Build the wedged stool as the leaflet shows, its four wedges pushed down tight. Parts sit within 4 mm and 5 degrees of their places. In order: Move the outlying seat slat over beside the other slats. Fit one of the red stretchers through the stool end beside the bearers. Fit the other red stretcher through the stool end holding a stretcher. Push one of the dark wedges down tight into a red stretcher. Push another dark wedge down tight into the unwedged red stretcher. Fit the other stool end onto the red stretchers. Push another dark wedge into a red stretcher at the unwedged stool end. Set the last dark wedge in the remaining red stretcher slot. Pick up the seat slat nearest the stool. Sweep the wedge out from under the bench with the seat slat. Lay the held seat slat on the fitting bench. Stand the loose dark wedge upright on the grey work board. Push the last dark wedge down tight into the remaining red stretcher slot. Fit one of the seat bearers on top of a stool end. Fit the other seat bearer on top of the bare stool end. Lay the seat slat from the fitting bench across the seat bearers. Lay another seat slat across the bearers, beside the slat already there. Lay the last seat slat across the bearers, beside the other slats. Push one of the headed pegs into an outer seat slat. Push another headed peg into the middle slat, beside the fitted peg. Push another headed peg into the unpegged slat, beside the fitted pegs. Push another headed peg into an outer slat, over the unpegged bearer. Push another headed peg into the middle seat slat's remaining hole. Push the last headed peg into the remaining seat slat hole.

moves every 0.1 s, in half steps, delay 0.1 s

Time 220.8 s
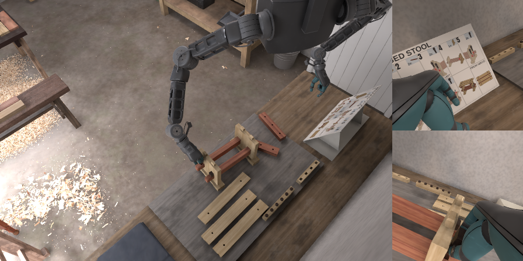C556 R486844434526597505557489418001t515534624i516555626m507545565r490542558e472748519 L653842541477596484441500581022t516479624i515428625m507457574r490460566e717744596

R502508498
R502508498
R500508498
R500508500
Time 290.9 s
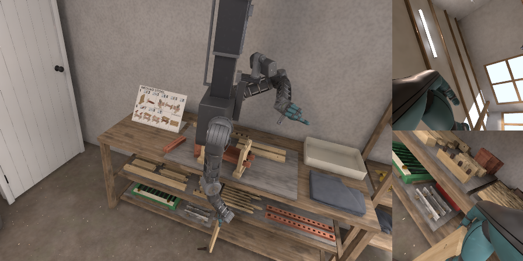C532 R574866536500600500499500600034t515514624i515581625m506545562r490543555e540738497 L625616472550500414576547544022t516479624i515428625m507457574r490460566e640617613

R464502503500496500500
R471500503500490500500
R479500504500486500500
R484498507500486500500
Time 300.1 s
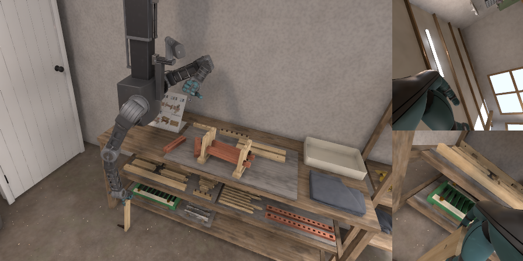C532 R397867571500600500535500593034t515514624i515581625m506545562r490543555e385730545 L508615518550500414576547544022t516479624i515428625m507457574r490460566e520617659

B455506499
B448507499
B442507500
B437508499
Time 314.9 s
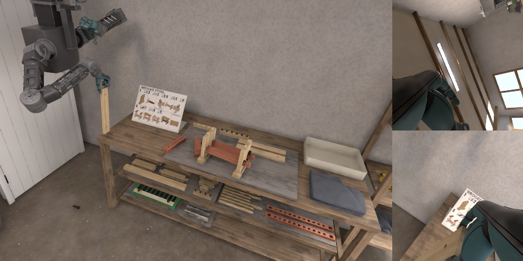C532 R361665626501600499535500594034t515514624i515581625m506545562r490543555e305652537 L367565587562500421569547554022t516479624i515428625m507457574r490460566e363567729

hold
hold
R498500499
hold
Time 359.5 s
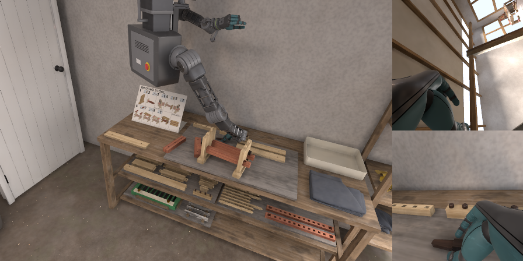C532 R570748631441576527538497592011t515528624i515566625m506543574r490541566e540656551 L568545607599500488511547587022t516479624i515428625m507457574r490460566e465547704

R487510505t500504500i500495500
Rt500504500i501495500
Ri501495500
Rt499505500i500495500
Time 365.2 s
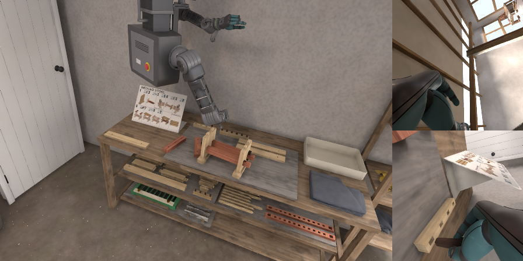C532 R550732665524570567406500534004t516532624i516559625m506544565r490542558e535659551 L568545607599500488511547587022t516479624i515428625m507457574r490460566e465547704

hold
hold
R502500494497500503500
R506498492496498505500
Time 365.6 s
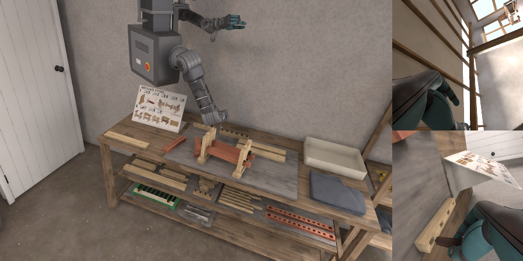C532 R551732665524570567406500535004t517532625i516559625m506544565r490542558e535659551 L568545607599500488511547587022t516479624i515428625m507457574r490460566e465547704

R505496493
hold
hold
hold
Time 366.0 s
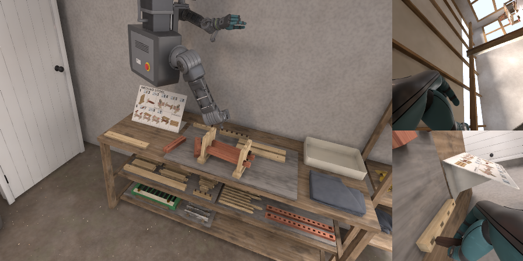C532 R551732663522572566406498534004t517532625i516559625m506544565r490542558e536658550 L568545607599500488511547587022t516479624i515428625m507457574r490460566e465547704

R500502500501500498500t500508497i501493498m500501500
R499504502t500509497i501492498m500501499r500501499
R497506501502500496500t499510497i501491498m500501498r500501498
R498504504i501491497
R499504502502500496500t500509498
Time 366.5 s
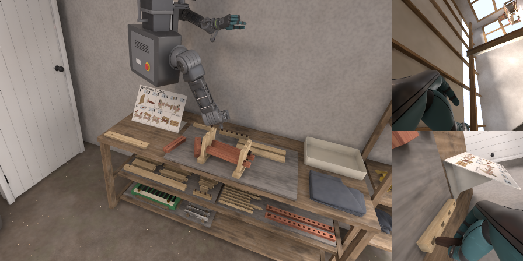C532 R551732664524571566406500534004t516533624i516560626m506545564r490543557e535659550 L568545607599500488511547587022t516479624i515428625m507457574r490460566e465547704

R499504502503500497500
R497504501503498497500
R497504501502498496500
hold
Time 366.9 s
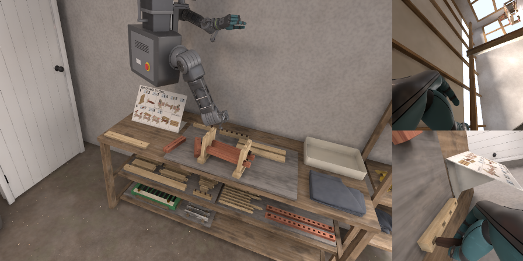C532 R551733664525569568406501533004t516533624i516559625m506545564r490543556e534659551 L568545607599500488511547587022t516479624i515428625m507457574r490460566e465547704

hold
R499502502
R499506502
R498508504
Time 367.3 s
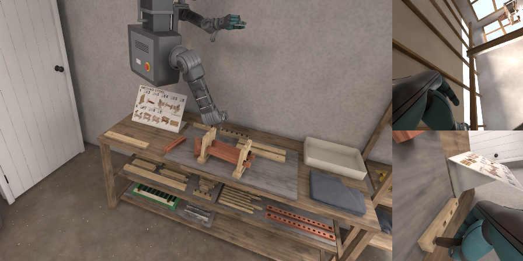C532 R551734665525569568406502533004t516533624i516559625m506545564r490543556e534659551 L568545607599500488511547587022t516479624i515428625m507457574r490460566e465547704

R501508503
R501506503
R499506502
R499508502
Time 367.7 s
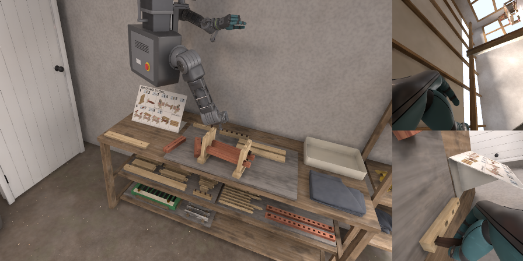C532 R551735665525569568406502533004t516533624i516559625m506545564r490543556e534660553 L568545607599500488511547587022t516479624i515428625m507457574r490460566e465547704

R500508500
R502508496
R500510496t502511496i502489496m500500499
Rt502513496i502487496
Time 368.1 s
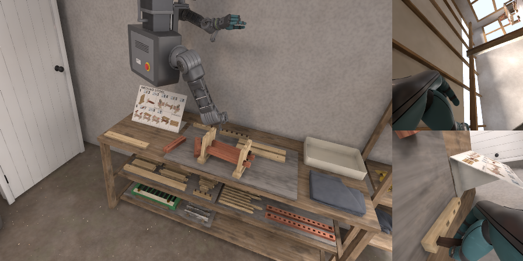C532 R551736665525569568406502533003t515533624i516559625m506545563r490543556e533660553 L568545607599500488511547587022t516479624i515428625m507457574r490460566e465547704

Rt503515495i503485495
R502504496t503517494i503483494
Rt503519493i503481492
Rt503515495i502485494
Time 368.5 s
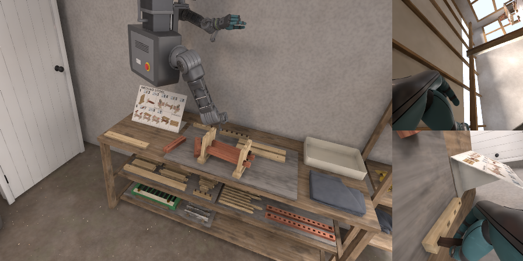C532 R551737665525569568406502533002t515534624i516559625m506545563r490543556e533660554 L568545607599500488511547587022t516479624i515428625m507457574r490460566e465547704

Rt501505499i501495499
Rt500499500i500501500
Rt500496500i500503500
Rt500495500i500505500
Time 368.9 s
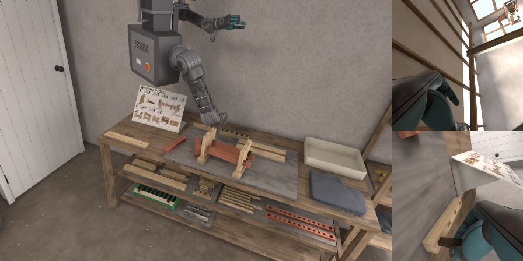C532 R551737665525569568406502533006t514532624i516561625m506545563r490543556e533660553 L568545607599500488511547587022t516479624i515428625m507457574r490460566e465547704

Rt501487500i500513500m500499505r500499504
Rt501490500i500511500m500499504r500499505
Ri499507500m500499508r500499505
Rm500499507r500499505
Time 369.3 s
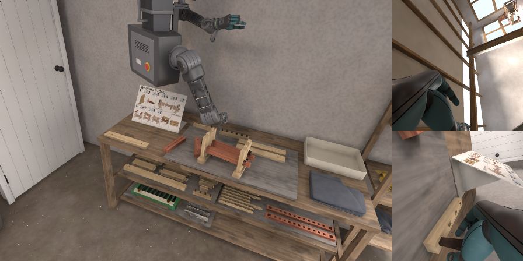C532 R551737665525569568406502533022t515521624i515573625m506543569r490541561e533660553 L568545607599500488511547587022t516479624i515428625m507457574r490460566e465547704

Rm500500506r500499505
R499496497m500500502
R496476490i500499500m500500502e513492473
R492454482
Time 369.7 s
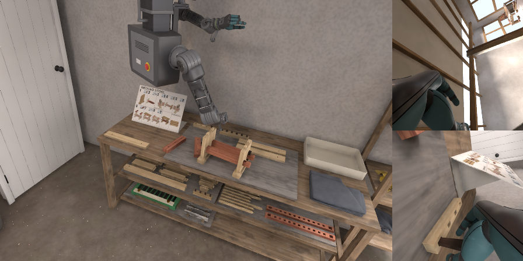C532 R550735664525569568406502533022t515521624i515573626m506543573r490541566e534659551 L568545607599500488511547587022t516479624i515428625m507457574r490460566e465547704

R491438475499504502500
R488434476498508506500
R493452486495518511500
R498476499494526519500
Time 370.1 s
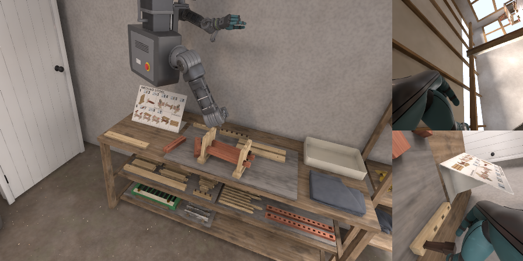C532 R549723659527572564408499539022t515521624i515572626m507543574r490541566e537656540 L568545607599500488511547587022t516479624i515428625m507457574r490460566e465547704

R500492506493530523500
R501494507491532522500
R502496505492532520500
R501496507492532520500
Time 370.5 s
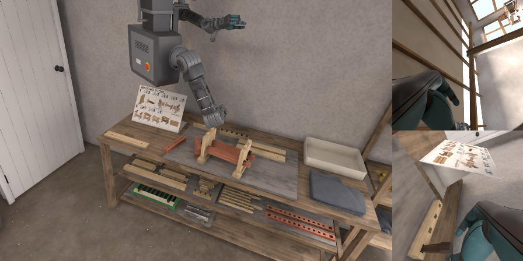C532 R549722660528581552422488561022t515521624i515572626m507543574r490541566e536657540 L568545607599500488511547587022t516479624i515428625m507457574r490460566e465547704

R501498507491534522500
R503498508491534522500
R503498508491532522500
R503496508491532522500
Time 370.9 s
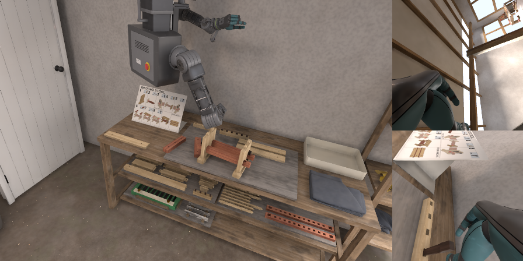C532 R549722661526587541439482577022t515521624i515572626m507543574r490541566e533658541 L568545607599500488511547587022t516479624i515428625m507457574r490460566e465547704

R503498508491532522500
R501498507491532522500
R503498508491532522500
R503498508491534522500
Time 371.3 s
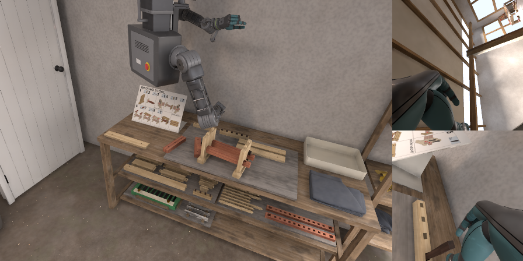C532 R550722662519593530461479590022t515521624i515572626m507543574r490541566e528661543 L568545607599500488511547587022t516479624i515428625m507457574r490460566e465547704

R504500506491534522500
R503500508492532520500
R503500508492532520500
R503500508489532521500
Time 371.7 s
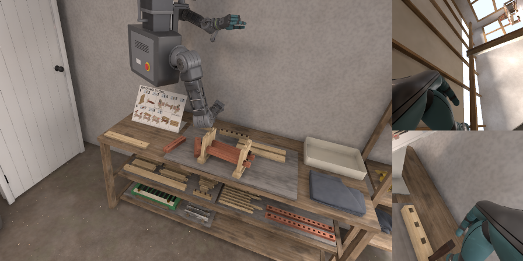C532 R550722663510597520487481597022t515521624i515572626m507543574r490541566e522664547 L568545607599500488511547587022t516479624i515428625m507457574r490460566e465547704

R504500506489532521500
R506500507491532522500
R504500506492532520500e487504521
R506498507492532520500e499502519
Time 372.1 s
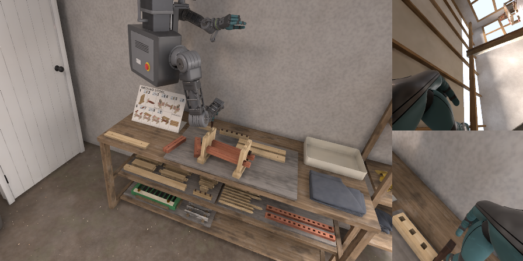C532 R551722664498599512512489599022t515521624i515572626m507543574r490541566e517666552 L568545607599500488511547587022t516479624i515428625m507457574r490460566e465547704

R506498507492530520500e507500516
R504500506492526518500e510498513
R503500503495520513500e512496507
R504500502494514508500
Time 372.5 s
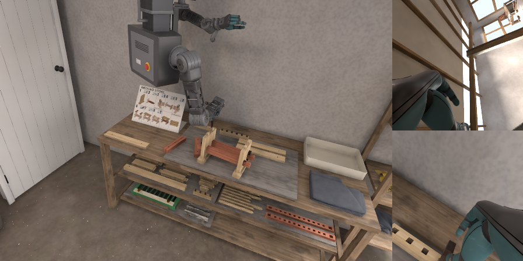C532 R551722666487599508532497595022t515521624i515572626m507543574r490541566e519665555 L568545607599500488511547587022t516479624i515428625m507457574r490460566e465547704

R502500501496508505500e506498502
hold
hold
R501508503494502500500
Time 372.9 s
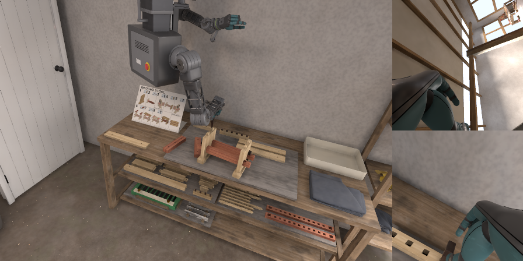C532 R552722666485599507535499594022t515521624i515572626m507543574r490541566e519665555 L568545607599500488511547587022t516479624i515428625m507457574r490460566e465547704

R502516505487504501500e516494519
R501520507482506501500e529490525
R505524504480506501500e533486524
R503528503487504501500e529488518
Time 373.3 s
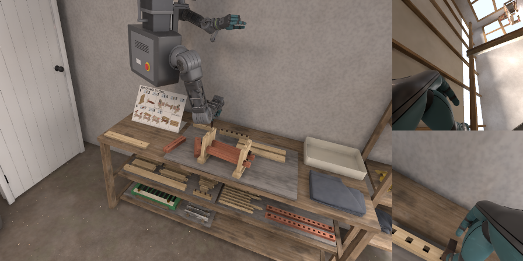C532 R552726666484599496538510592022t515521624i515572626m507543574r490541566e524663560 L568545607599500488511547587022t516479624i515428625m507457574r490460566e465547704

R501530503493502501500e517492511
R501532498e505498509
R497532501t500504501i500494500e506496507
R499532502e507496505
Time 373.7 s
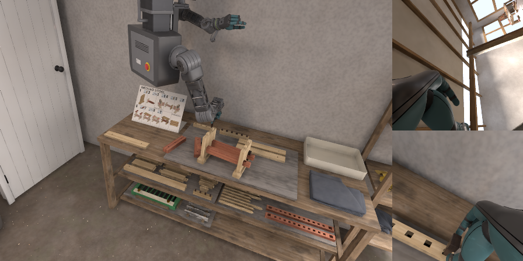C532 R552732667484598493539513591021t515521624i515571626m507543574r490541566e527662563 L568545607599500488511547587022t516479624i515428625m507457574r490460566e465547704

R503530499t500504500i500494500
R500520500t499505500i500494500
Rt499505500i500494500
Ri501494500
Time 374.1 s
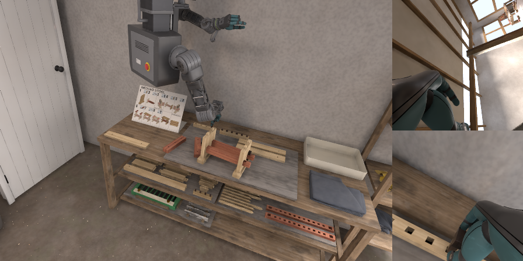C532 R552737667484598493539513591010t515528625i515563626m507543574r490541566e527662564 L568545607599500488511547587022t516479624i515428625m507457574r490460566e465547704

Rt500505500i501494500
Rt501505500i501494500
Rt500506500i500494500
Rt500506500i500494500
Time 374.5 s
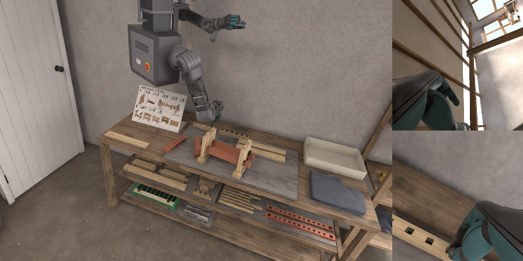C532 R552737667484598493539513591002t515532625i516557626m507543574r490541566e527662564 L568545607599500488511547587022t516479624i515428625m507457574r490460566e465547704

Rt500502499
Rt501506498i502492497m500500499
Rt501512495i502486494m500500497r500500497
Rt502517494i503485493
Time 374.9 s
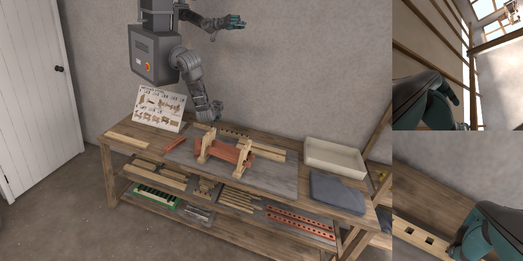C532 R552737666484598493539513591000t515534624i516555626m507543573r490541565e527662564 L568545607599500488511547587022t516479624i515428625m507457574r490460566e465547704

Rt501515495m500500497r500500497
Rm500500497r500500497
R500498500i502485494m500500497
Rm500500497r500500497
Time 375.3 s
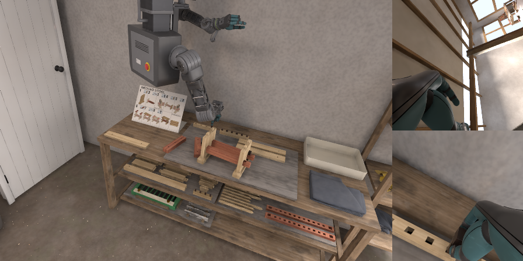C532 R552737666484598493539513591000t515535624i516555625m507543569r490541561e527662564 L568545607599500488511547587022t516479624i515428625m507457574r490460566e465547704

R500496500
R502488501t503514496m500500497r500501497
R502478501
R501472498
